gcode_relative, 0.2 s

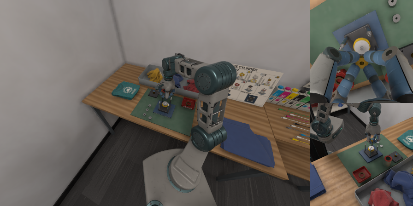R 533 -31 174, 0 0 -100, 97 -23 0, 18, tips 0 -18 158, 20 0 158, 0 19 157, -17 0 158. Base. Camera 16 149 733, 64 -12 -76, -18 -98 0

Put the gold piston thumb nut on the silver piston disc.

G91 G1 X0.3 Y0.3 Z-29.0 A0.0 B0.0 C0.0 S2.8
M100 (index) -1.9 0.0 -1.1
M100 (middle) 0.0 -1.8 -1.0
M100 (ring) 1.7 0.0 -1.7
